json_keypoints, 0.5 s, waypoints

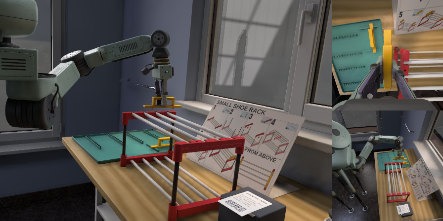R 720 43 1043, 12 -2 -99, -15 -99 0, 17. Base. Camera 94 -875 1200, 57 81 -18, 82 -56 7
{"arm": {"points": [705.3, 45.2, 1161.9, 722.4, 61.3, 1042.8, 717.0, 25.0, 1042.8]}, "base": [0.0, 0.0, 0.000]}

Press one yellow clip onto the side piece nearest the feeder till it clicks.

{"arm": {"points": [661.9, -55.7, 1206.5, 676.6, -47.6, 1087.2, 673.9, -67.4, 1087.2]}, "base": [0.0, 0.1, 0.000]}
